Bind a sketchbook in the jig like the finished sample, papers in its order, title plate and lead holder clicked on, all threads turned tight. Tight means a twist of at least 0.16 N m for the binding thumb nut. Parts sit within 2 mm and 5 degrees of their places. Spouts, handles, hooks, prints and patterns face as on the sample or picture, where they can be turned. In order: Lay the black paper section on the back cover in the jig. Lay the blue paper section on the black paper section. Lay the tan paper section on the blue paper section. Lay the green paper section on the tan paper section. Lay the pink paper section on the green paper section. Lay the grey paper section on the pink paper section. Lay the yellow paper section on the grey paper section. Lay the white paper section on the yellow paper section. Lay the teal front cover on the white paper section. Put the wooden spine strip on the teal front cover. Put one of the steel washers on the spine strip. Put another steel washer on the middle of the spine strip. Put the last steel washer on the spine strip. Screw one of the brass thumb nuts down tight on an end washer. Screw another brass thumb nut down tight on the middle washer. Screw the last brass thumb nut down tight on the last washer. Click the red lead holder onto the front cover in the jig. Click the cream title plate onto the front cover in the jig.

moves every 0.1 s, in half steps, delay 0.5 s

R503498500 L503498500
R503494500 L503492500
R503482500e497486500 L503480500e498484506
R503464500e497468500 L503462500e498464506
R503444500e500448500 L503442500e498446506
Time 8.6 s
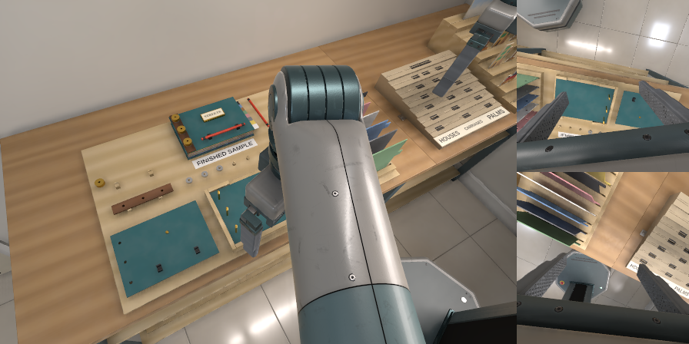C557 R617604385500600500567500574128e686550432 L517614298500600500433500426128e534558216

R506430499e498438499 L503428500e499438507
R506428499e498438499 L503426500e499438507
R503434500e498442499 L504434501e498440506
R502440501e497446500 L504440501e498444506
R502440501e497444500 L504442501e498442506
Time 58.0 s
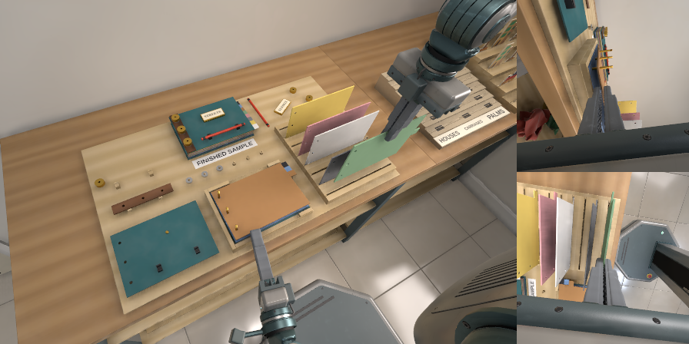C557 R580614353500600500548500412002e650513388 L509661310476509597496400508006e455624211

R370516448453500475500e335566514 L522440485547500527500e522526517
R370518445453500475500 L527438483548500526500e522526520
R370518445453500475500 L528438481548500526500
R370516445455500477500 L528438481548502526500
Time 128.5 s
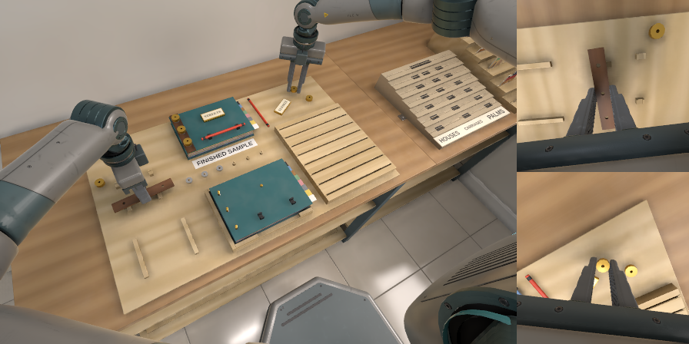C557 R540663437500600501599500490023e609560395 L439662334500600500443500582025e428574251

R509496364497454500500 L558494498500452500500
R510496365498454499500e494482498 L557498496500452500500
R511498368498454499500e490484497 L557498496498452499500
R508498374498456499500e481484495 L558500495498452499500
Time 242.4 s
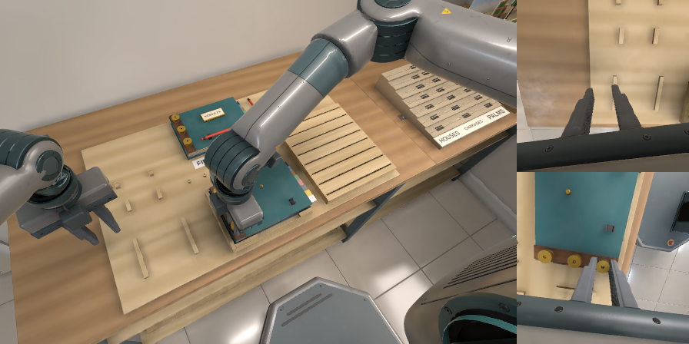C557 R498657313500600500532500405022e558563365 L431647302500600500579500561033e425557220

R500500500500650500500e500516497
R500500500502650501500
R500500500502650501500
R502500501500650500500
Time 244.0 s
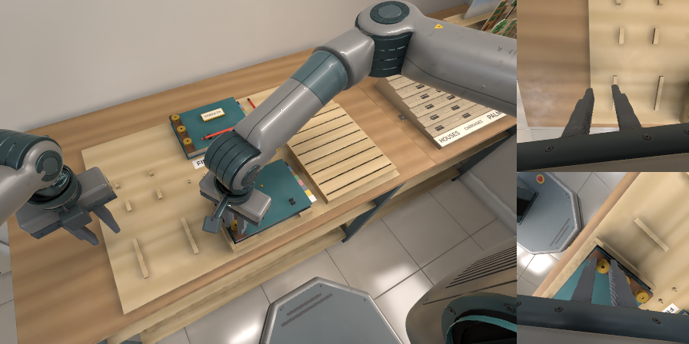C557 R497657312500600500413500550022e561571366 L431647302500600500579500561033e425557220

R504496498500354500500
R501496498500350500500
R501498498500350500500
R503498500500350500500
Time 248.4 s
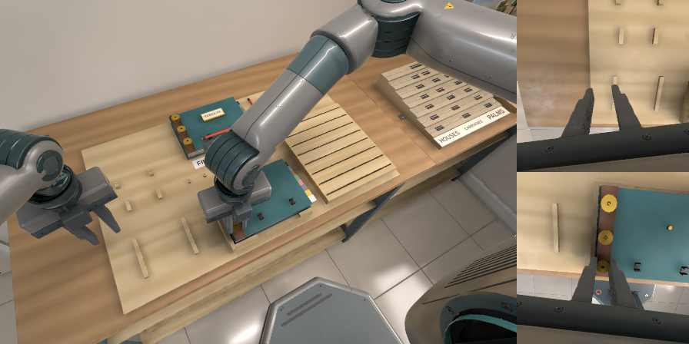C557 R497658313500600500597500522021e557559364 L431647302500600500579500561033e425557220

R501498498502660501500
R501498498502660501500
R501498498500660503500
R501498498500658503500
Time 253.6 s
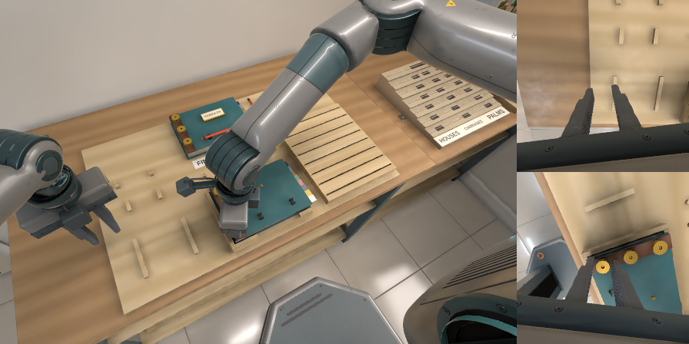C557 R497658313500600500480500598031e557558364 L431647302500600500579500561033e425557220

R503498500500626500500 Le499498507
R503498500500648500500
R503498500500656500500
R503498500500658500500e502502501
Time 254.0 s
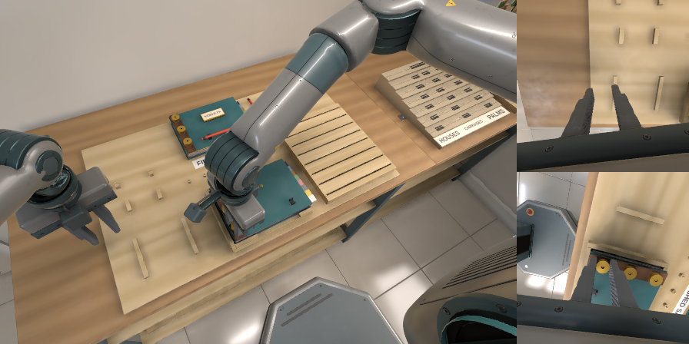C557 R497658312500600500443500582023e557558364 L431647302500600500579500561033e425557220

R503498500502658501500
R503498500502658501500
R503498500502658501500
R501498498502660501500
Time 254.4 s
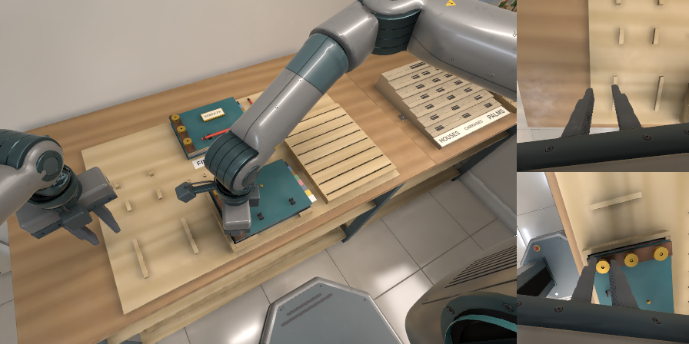C557 R497658313500600500509500600023e557558364 L431647302500600500579500561033e425557220

R501498498500660500500
R501498498499660502500
R501498498499658502500
R501498498499658502500
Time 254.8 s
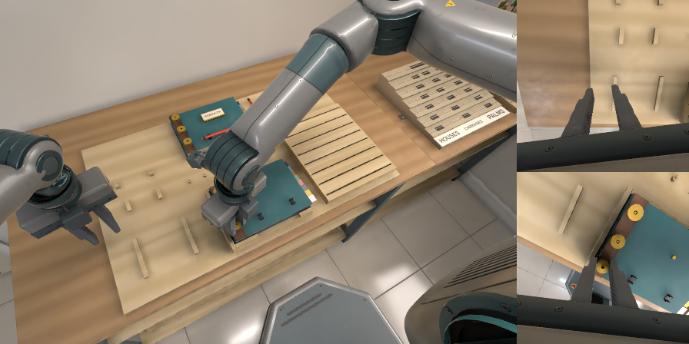C557 R497658313500600500579500561023e557558364 L431647302500600500579500561033e425557220

R501498498500658503500
R501498498500660503500
R501498498500660503500
R501498498500660503500e502508501
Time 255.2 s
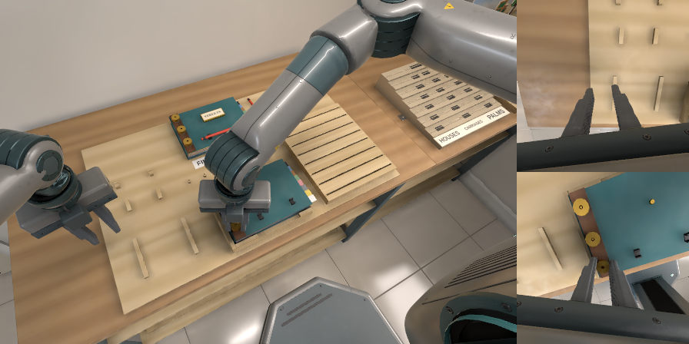C557 R497658313500600500598500482023e557560364 L431647302500600500579500561033e425557220

R501498498502660501500
R501498498502658501500
R501498498502658501500
R500498500502658501500
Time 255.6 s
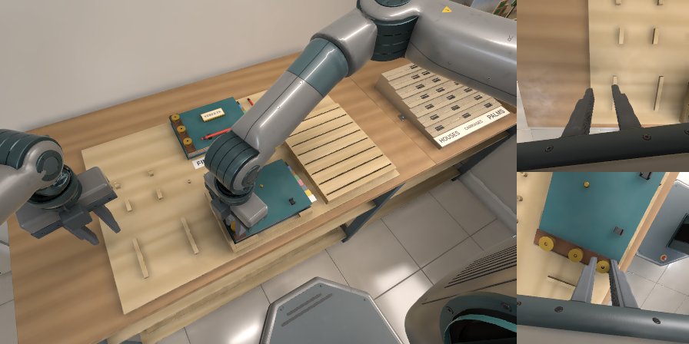C557 R497658313500600500552500415023e558562365 L431647302500600500579500561033e425557220

R500498500502660501500
R500498500502660501500
R500498500502660501500
R500498500502660501500
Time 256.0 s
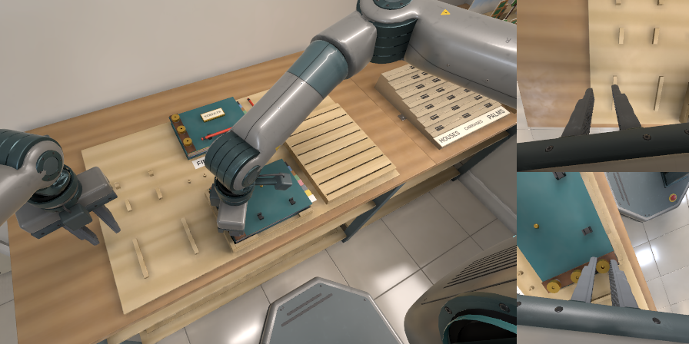C557 R498658312500600500472500404023e558563365 L431647302500600500579500561033e425557220

R502498501502658501500
R502498501502652501500
R502498501502612501500
R503498500500568500500
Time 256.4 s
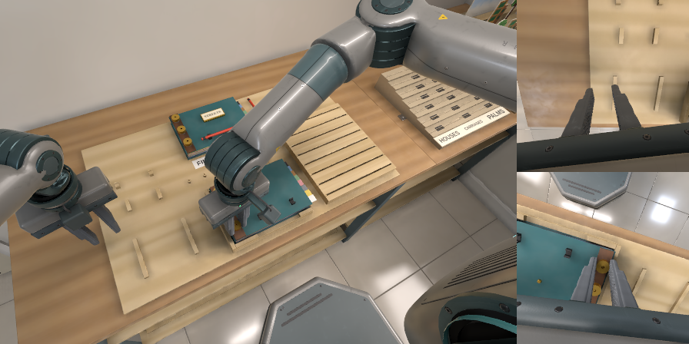C557 R497658312500600500410500456023e559566365 L431647302500600500579500561033e425557220

hold
hold
hold
hold
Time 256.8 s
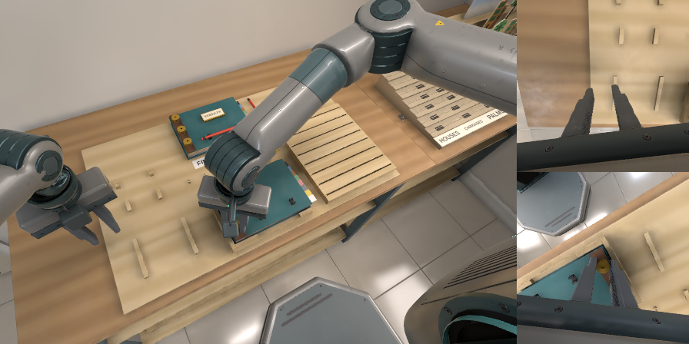C557 R497658312500600500406500533023e560569365 L430647302500600500579500561033e425557220

R503498500500454500510
R503498500500408500508e494486495
R503498500500366500500
R501498498500350500500
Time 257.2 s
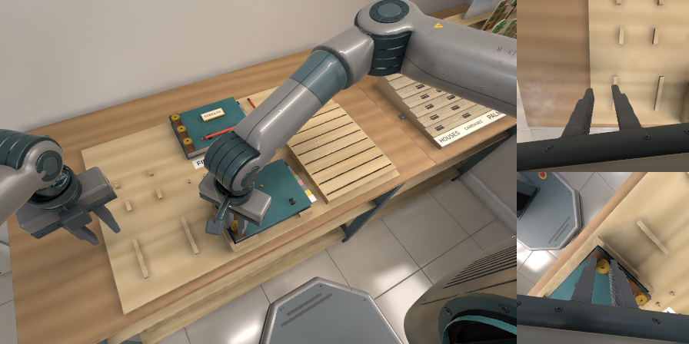C557 R497658312500600500411500545023e560570365 L431647302500600500579500561033e425557220

R501500498499344502500
R503500500500342500500
R503498500500342500500
R503498500500342500500
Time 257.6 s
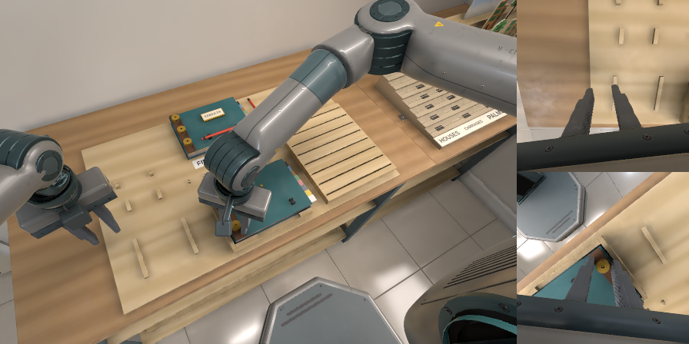C557 R497658313501600500401500511031e560568365 L431647302500600500579500561033e425557220

R503498500500342500500
R503498500500340500500
R503498500500340500500e492484494
R503498500500340500500
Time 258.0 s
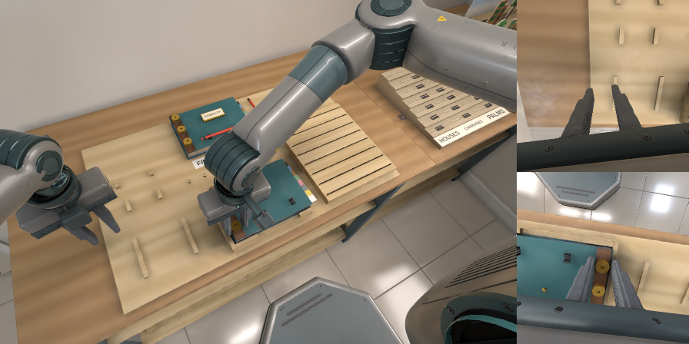C557 R497658313500600501424500435031e559566365 L431647302500600500579500561033e425556220

R503496500500342500500
R503498500500342500500
R504498498500342500500
R504498498500340500500
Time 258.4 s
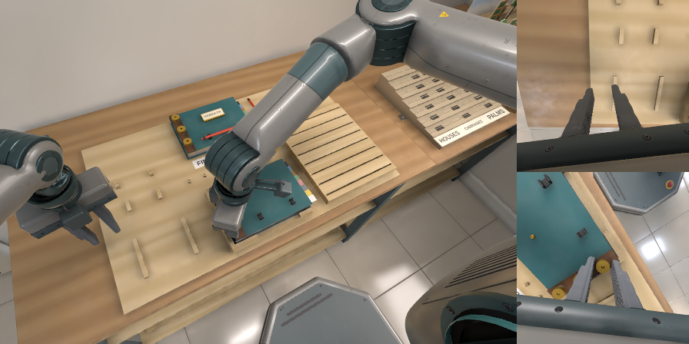C557 R497658313500600501497501400031e558563365 L431647302500600500579500561033e425556220

R504498498500340500500
R501498498501340498500
R501498498501342498500
R501498498501342498500
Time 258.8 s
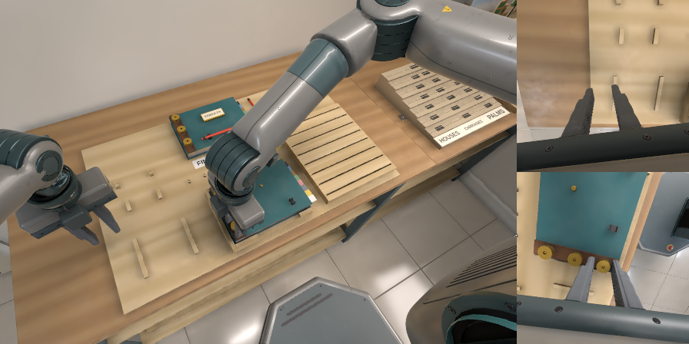C557 R497658313500600500572501431031e558561364 L431647302500600500579500561033e425556220

R503498500500342500500
R503498500500340500500
R503498500500340500500
R503498500500340500500
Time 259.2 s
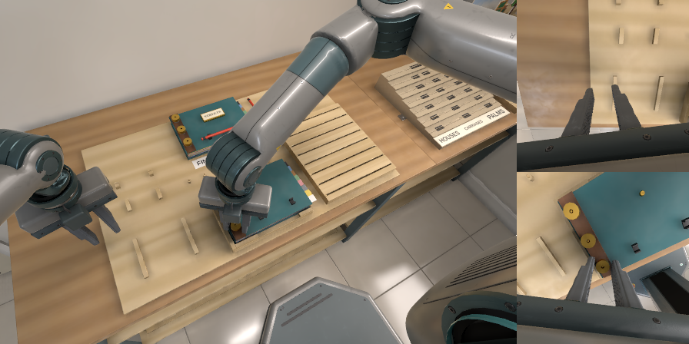C557 R497658313500600500600500507031e557560364 L431647302500600500579500561033e425556220

R503498500501342498500
R503498500501342498500
R503498500500342500500
R503498500500348500500
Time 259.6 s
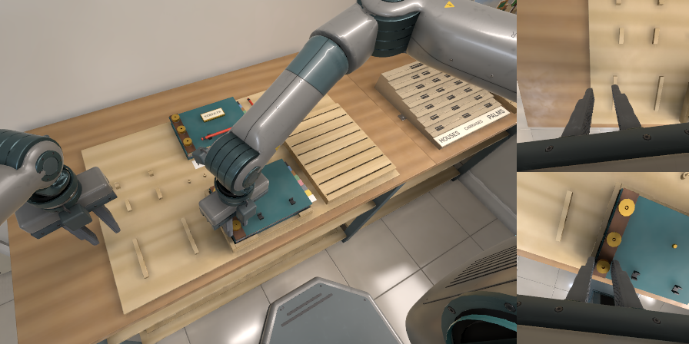C557 R497658313500600500561500579031e557559364 L431647302500600500579500561033e425556220

R503498500500388500500
R503498500500440500483
R501498498500516500500
R503498500500580500500e498500499
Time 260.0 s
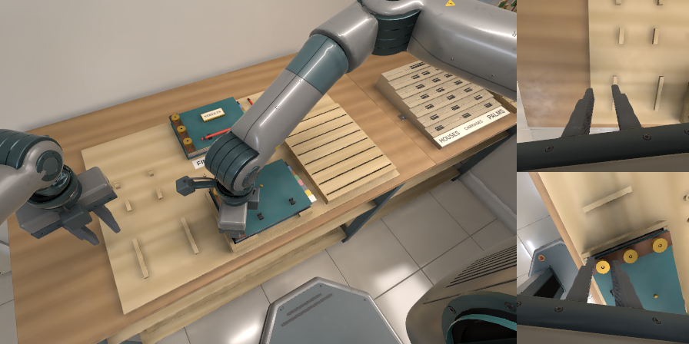C557 R497658313500600500483500599031e557558364 L431647302500600500579500561033e425556220

R503498500500626500500
R503498500502648501500
R503498500502656501500
R503498500502658501500
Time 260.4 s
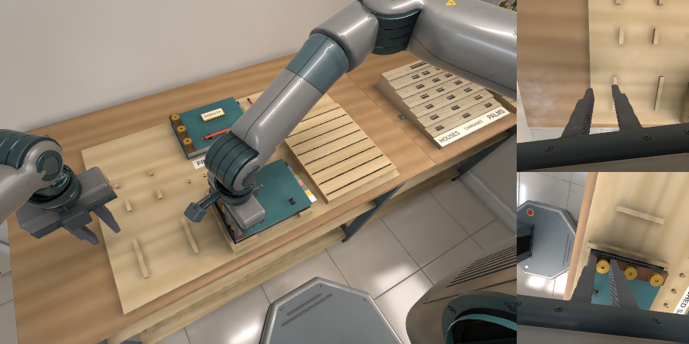C557 R497658313500600500443500582022e557558364 L431647302500600500579500561033e425556220

R503498500500658500500
R503498500500658500500
R501498498500658500500
R501498498500660500500
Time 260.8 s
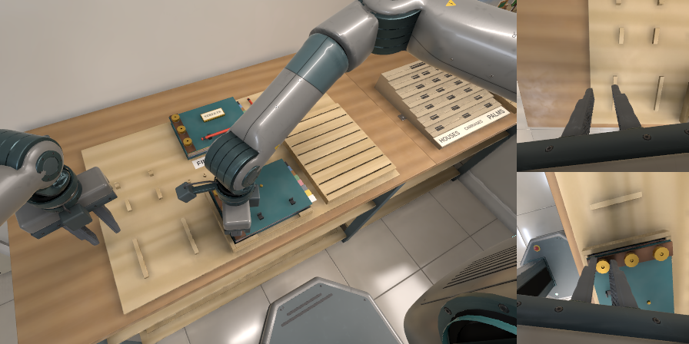C557 R497658313500600500509500600022e557558364 L431647302500600500579500561033e425557220

R501498498500660500500
R501498498500660500500
R501498498502658501500
R501498498502658501500e500506497
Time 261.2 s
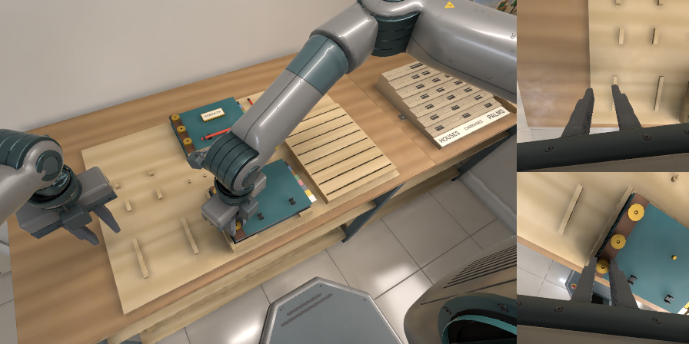C557 R497658313500600500579500561022e557559364 L431647302500600500579500561033e425557220

R501498498502658501500 Le499500507
R501498498500660503500
R501498498500660503500e502510501
R501498498500660503500
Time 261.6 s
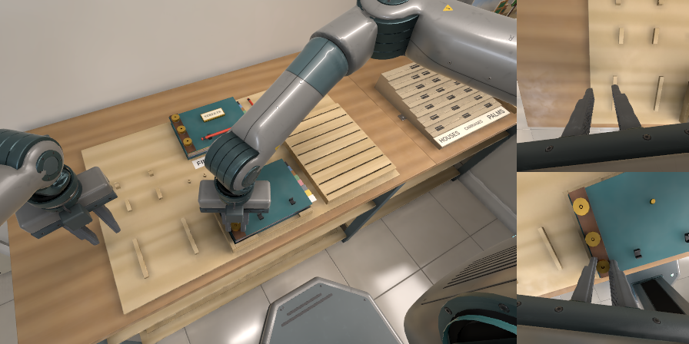C557 R497658313500600500598500482022e558561364 L431647302500600500579500561033e425557220

R501498498500658503500
R501498498500658503500
R501498498502658501500
R501498498500660500500
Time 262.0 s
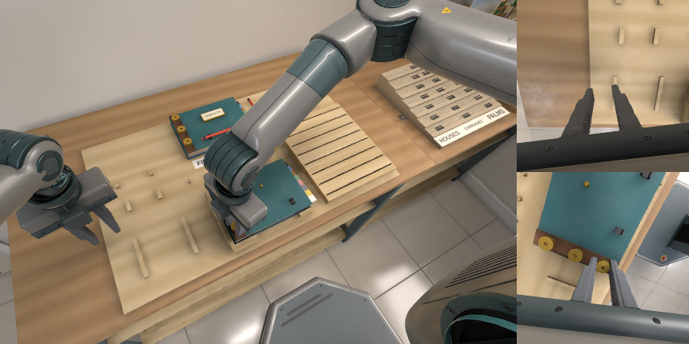C557 R497658313501600500552500415022e558562364 L431647302500600500579500561033e425557220

R501498498500660500500
R501498498500660500500
R501498498502658501500e503514500
R501498498502658501500
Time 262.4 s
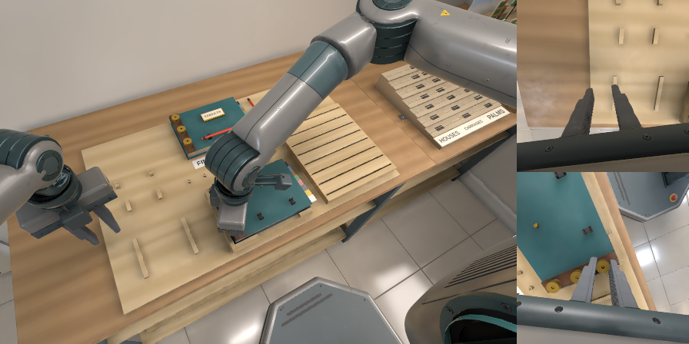C557 R497658313500600500472500404022e559564365 L431647302500600500579500561033e425557220

R501498498502658501500
R501498498499652502500
R501498498499614502500
hold
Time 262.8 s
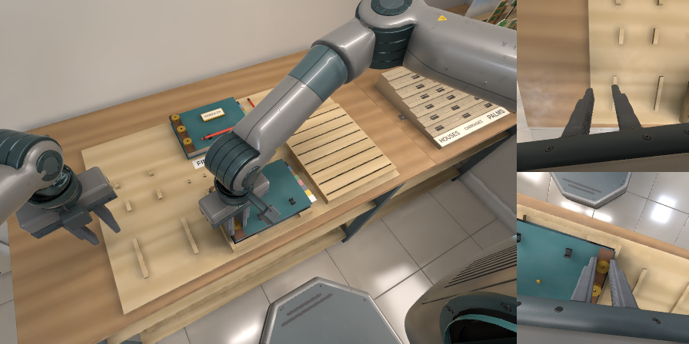C557 R497658313500600500410500456022e559567365 L431647302500600500579500561033e425557220

hold
hold
hold
hold
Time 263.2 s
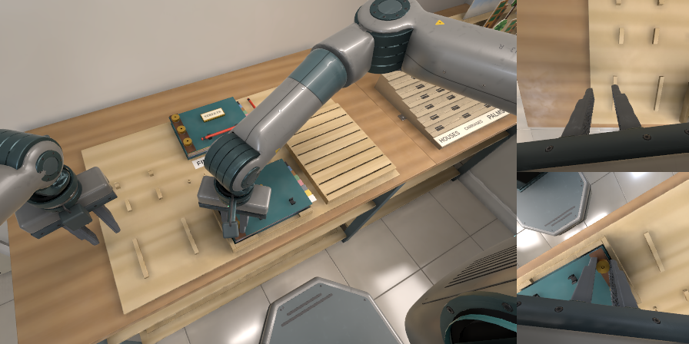C557 R497658313500600500405500533022e560569365 L431647302500600500579500561033e425556220

R501498498500454500510
R503498500500408500509
R503498500500368500500e492478497
R503498500500350500500
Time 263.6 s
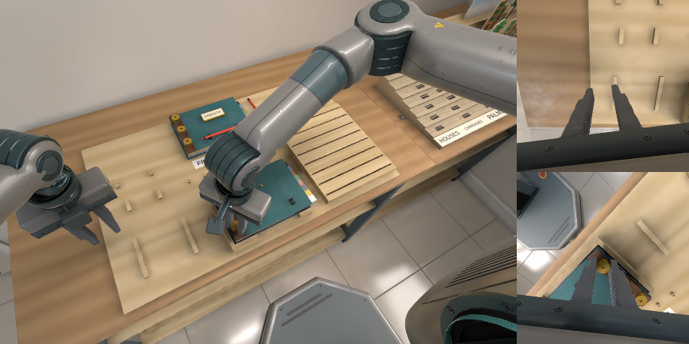C557 R497658313500600500410500544022e560570365 L431647302500600500579500561033e425556220

R503498500500344500500
R504498498500342500500
R503498500500342500500
R503498500500342500500
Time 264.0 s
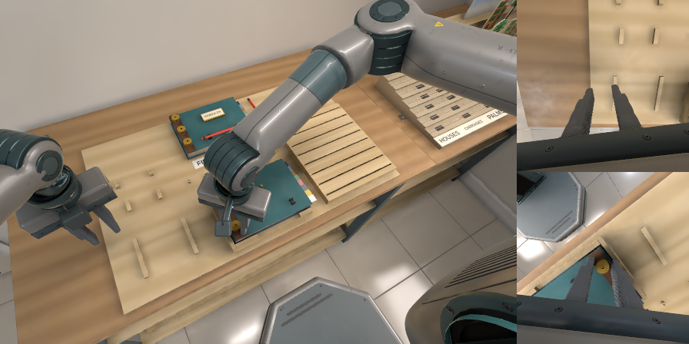C557 R497658313501600500401500511031e560568365 L430647302500600500579500561033e425556220

R503500500500342500500
R503498500500342500500
R503498500500342500500
R503498500500340500500
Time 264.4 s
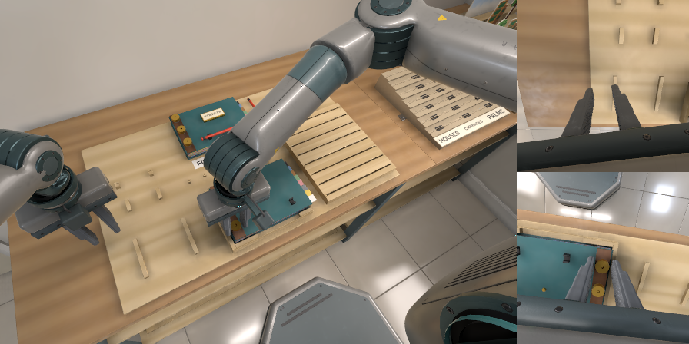C557 R497658312500600500424501435031e559565365 L431647302500600500579500561033e425556220

R503498500500340500500
R503498500500340500500
R504498498500342500500
R504498498500342500500
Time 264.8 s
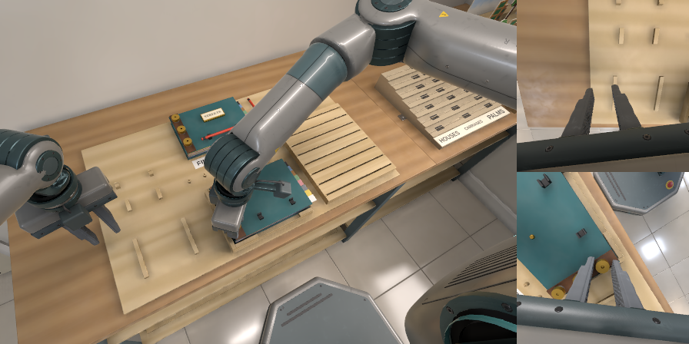C557 R497658313500600501497501400031e558563365 L431647302500600500579500561033e425556220

R504498498500342500500
R503498500501342498500e494486495
R503498500501342498500
R501498498501340498500
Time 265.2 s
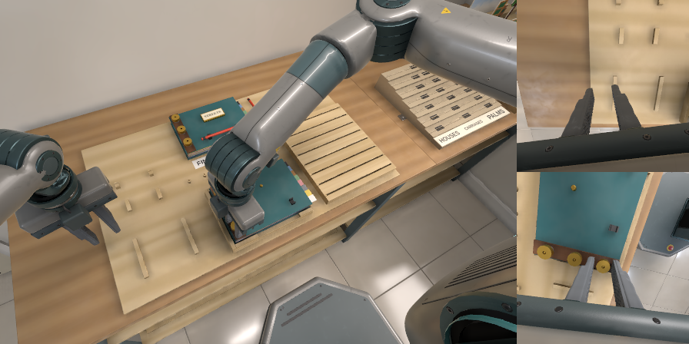C557 R497658313500600501572501431031e558562364 L431647302500600500579500561033e425556220

R501498498500340500500
R503498500500340500500
R503498500500342500500
R503498500501342498500
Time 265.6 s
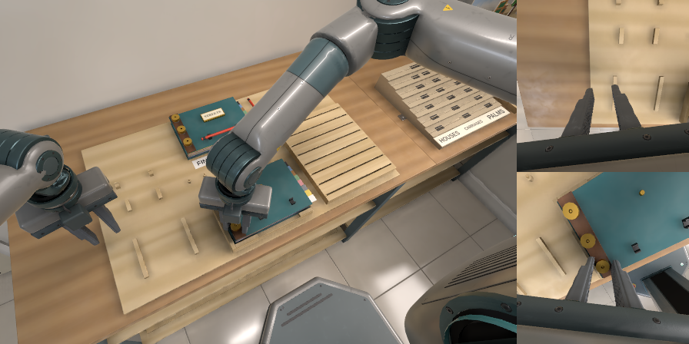C557 R497659313500600501600500507031e557560364 L431647302500600500579500561033e425557220

R503498500501342498500e493492492
R503498500501342498500
R503498500500342500500
R503498500500348500500
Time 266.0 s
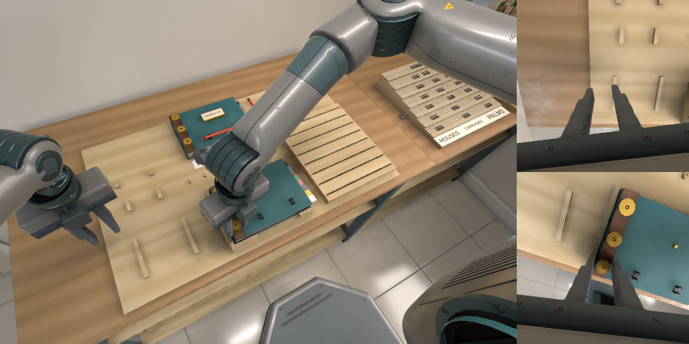C557 R497658313500600500562500579031e557559364 L431647302500600500579500561033e425558220

R503498500500386500500
R503498500500440500483
R503498500500516500500
R501498498500582500500
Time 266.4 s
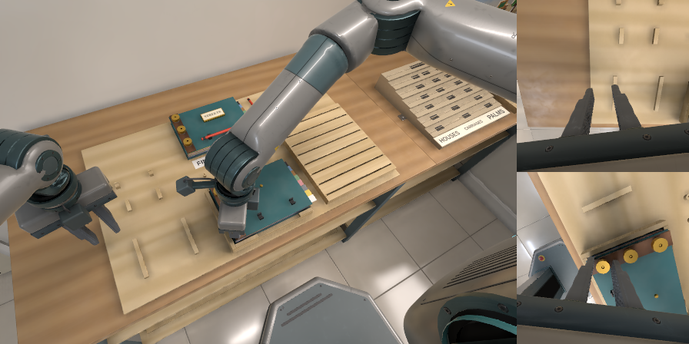C557 R497658313500600500483500599031e557557363 L430647302500600500579500561033e425557220

R503498500500626500500
R503498500500648500500
R503498500502654501500
R503498500502658501490e500504500
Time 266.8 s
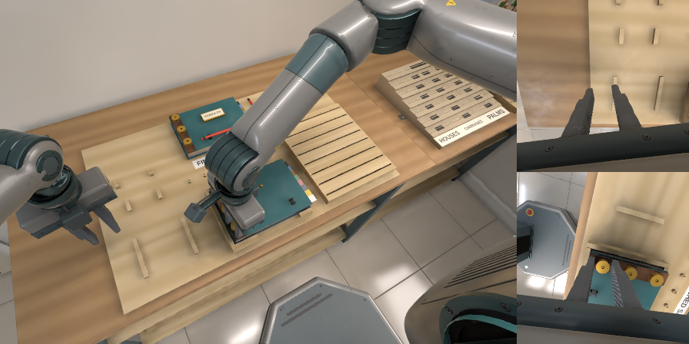C557 R497658313500600500443500582022e557557363 L431647302500600500579500561033e425557220

R503498500502658501500
R501498498502658501500
R501498498502658501500
R501498498502660501500
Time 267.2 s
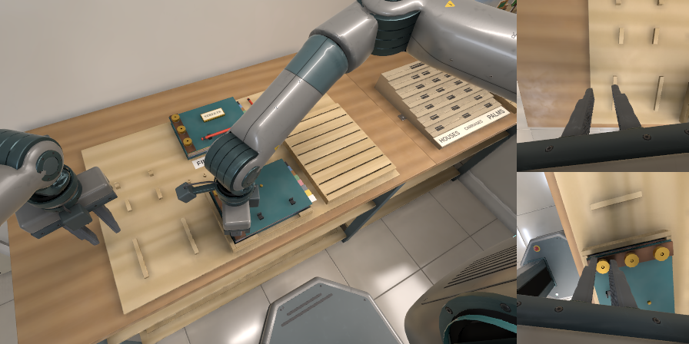C557 R497658313500600500509500600021e557558364 L431647302500600500579500561033e425557220

R501498498500660500500
R501498498499660502500
R501498498499658502500
R501498498500658503500
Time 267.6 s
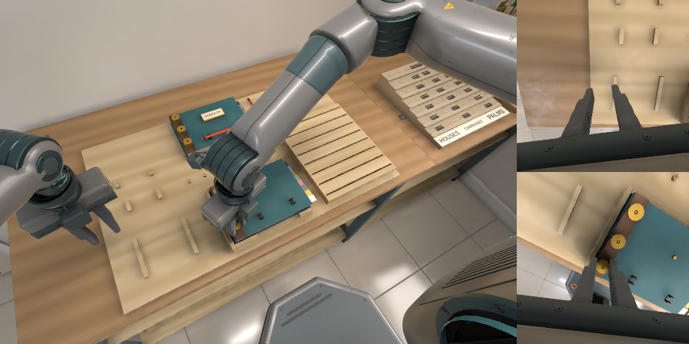C557 R497659313500600500580500561021e557559364 L431647302500600500579500561033e425558220

R501498498500660503500e500510497
R501498498500660503500
R501498498500660503500
R501498498500658503500
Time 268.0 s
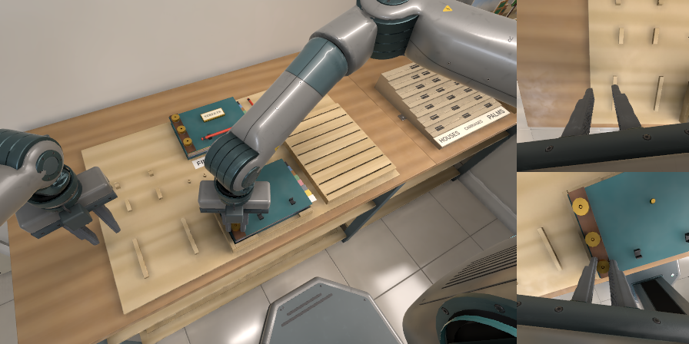C557 R497659313500600500598500481021e557560364 L431647302500600500579500561033e425558220

R501498498500658503500e502512501
R501498498502658501500
R501498498502660501500
R501498498502660501500
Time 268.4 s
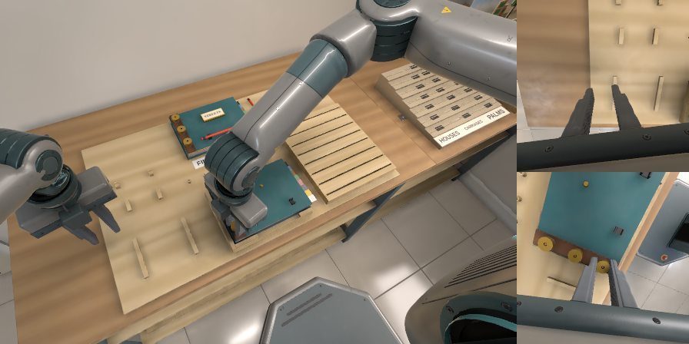C557 R497659313500600500552500415021e558562364 L431647302500600500579500561033e425556220

R501498498502660501500
R501498498500660503500
R501498498500658503500e501518498
R501498498500658503500
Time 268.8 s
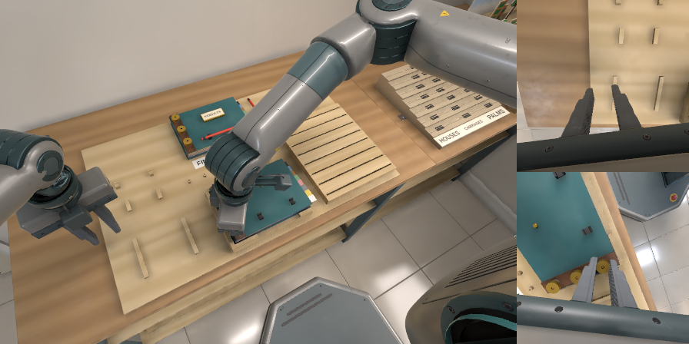C557 R497659313500600500472500404021e558564365 L431647302500600500579500561033e425557220

R501498498499658502500
R501498498499652502500
R501498498499614502500
hold
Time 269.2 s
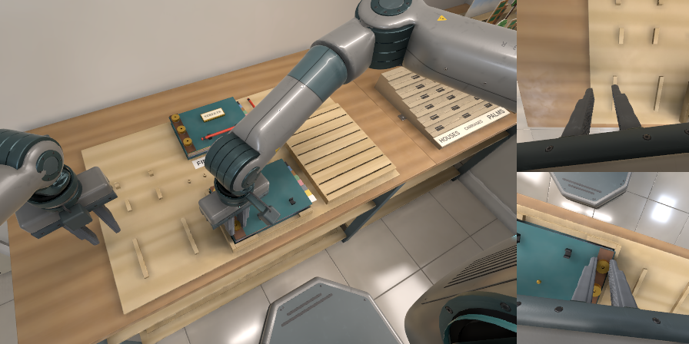C557 R497659313500600500410500457021e559566365 L431647302500600500579500561033e425557220

hold
R501498498500512500500
hold
hold
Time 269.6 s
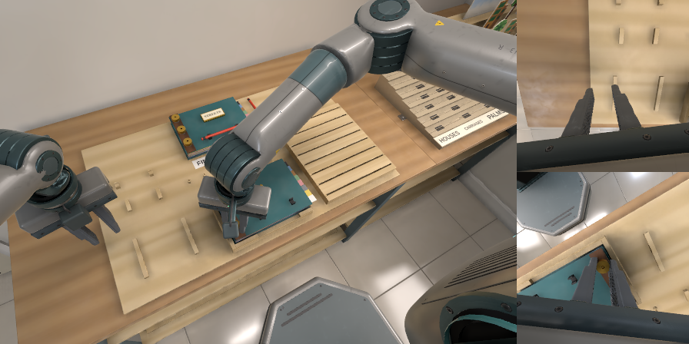C557 R497659313500600501405500533021e560569365 L431647302500600500579500561033e425557220

hold
R501498498500454500510e497490498
R503498500500408500500
R503498500500366500500
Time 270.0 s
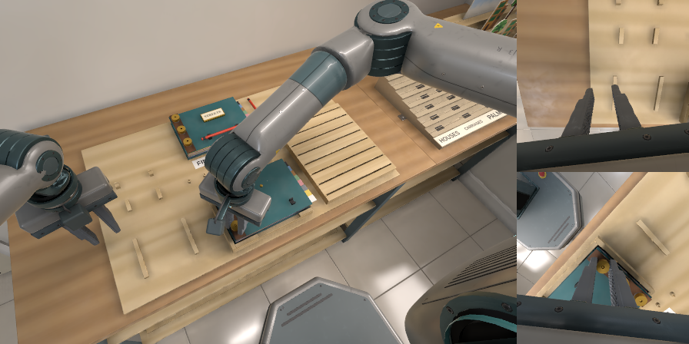C557 R497659313500600500411500545021e560570365 L431647302500600500579500561033e425557220

R504500498500350500500
R504500498500344500500
R503498500500342500500
R503498500500342500500
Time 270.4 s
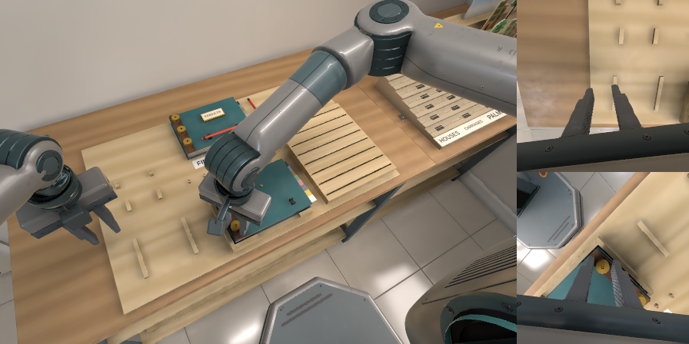C557 R497659313500600500404500530031e560569365 L430647302500600500579500561033e425556220

R503498500500342500500
R504498501500342500500
R503498500500340500500
R503498500500340500500e492484494
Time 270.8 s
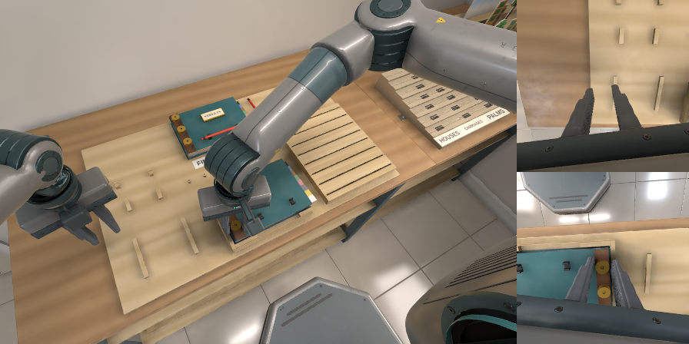C557 R497659312500600500412500452031e559566365 L431647302500600500579500561033e425556220

R503498500500340500500
R503498500500342500500
R503498500500342500500
R501498498500342500500
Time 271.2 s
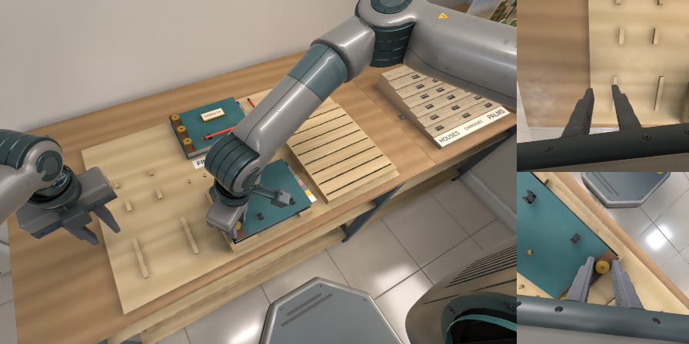C557 R497659313500600500476500403031e559564365 L431647302500600500579500561033e425556220

R503498500500340500500
R503498500500340500500
R503498500500340500500
R504498498500342500500
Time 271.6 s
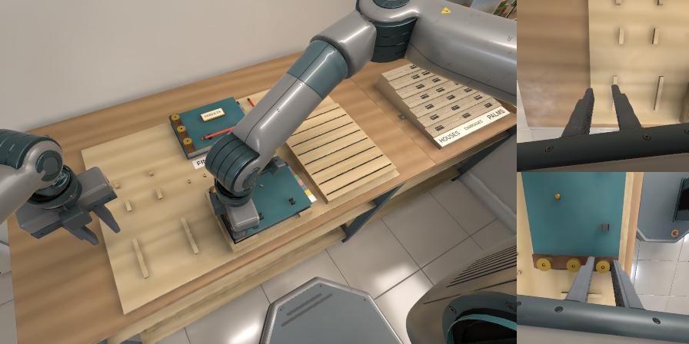C557 R497659313500600500556500417031e558561364 L431647302500600500579500561033e425556220

R503498500501342498500
R503498500501342498500
R503498500501340498500
R503498500500340500500
